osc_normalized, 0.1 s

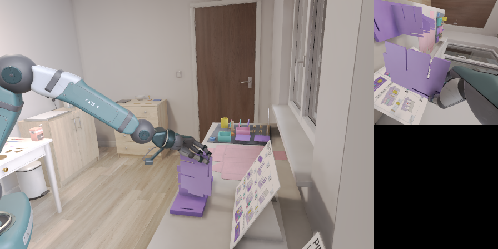R 706 -100 312, 55 -62 -56, 76 65 4, 0, tips 15 40 124, 22 54 124, 4 53 125. Base. Camera 309 -799 669, 41 87 -28, 90 -44 -5

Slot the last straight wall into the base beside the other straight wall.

[0.021, 0.143, -0.013, 0.004, 0.001, 0.068, 1.00, 0.000, 0.011, -0.008, 0.000, 0.000, 0.000, 0.000, 0.000, 0.000, 0.000, 0.000, 0.000]
